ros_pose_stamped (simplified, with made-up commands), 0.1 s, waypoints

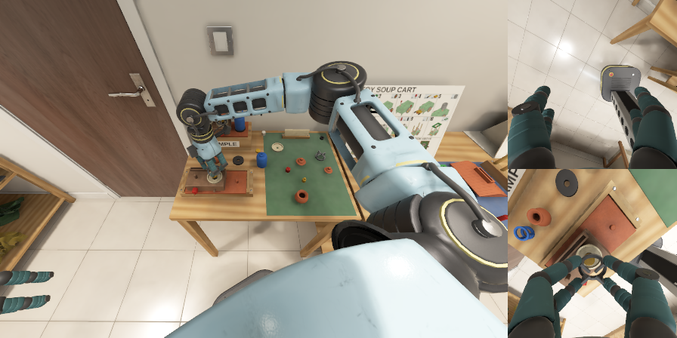R 493 -78 144, 0 0 -100, -96 -29 1, 28, tips 19 -22 131, 19 22 131, -19 22 131, -19 -22 131. L 292 332 258, 0 0 -100, 0 -100 0, 112, tips 19 66 131, 19 -66 131, -19 -66 131, -19 66 131. Base. Head -28 53. Camera 119 -33 593, 53 -29 -80, -47 -88 0
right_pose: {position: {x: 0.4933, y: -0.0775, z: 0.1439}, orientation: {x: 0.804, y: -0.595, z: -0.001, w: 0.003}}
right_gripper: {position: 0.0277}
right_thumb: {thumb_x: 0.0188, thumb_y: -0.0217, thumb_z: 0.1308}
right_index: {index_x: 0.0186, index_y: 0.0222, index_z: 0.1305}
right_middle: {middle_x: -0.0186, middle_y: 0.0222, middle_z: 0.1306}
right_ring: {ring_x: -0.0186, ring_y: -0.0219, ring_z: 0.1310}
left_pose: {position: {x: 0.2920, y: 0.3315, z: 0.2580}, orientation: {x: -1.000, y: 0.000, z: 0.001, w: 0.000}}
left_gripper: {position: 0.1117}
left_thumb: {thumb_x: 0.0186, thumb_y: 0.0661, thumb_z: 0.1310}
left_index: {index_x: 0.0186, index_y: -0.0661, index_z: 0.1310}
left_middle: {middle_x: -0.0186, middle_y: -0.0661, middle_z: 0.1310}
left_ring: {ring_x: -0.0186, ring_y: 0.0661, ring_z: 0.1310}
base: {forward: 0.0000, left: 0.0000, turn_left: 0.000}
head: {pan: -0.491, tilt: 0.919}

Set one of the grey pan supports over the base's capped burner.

right_pose: {position: {x: 0.4988, y: -0.0741, z: 0.1289}, orientation: {x: 0.801, y: -0.599, z: 0.003, w: -0.001}}
right_gripper: {position: 0.0130}
right_thumb: {thumb_x: 0.0185, thumb_y: -0.0192, thumb_z: 0.1299}
right_index: {index_x: 0.0186, index_y: 0.0187, index_z: 0.1295}
right_middle: {middle_x: -0.0186, middle_y: 0.0187, middle_z: 0.1297}
right_ring: {ring_x: -0.0186, ring_y: -0.0184, ring_z: 0.1300}
left_pose: {position: {x: 0.2915, y: 0.3303, z: 0.2585}, orientation: {x: -1.000, y: 0.000, z: 0.001, w: 0.000}}
base: {forward: 0.0004, left: 0.0002, turn_left: 0.000}
head: {pan: -0.485, tilt: 0.910}
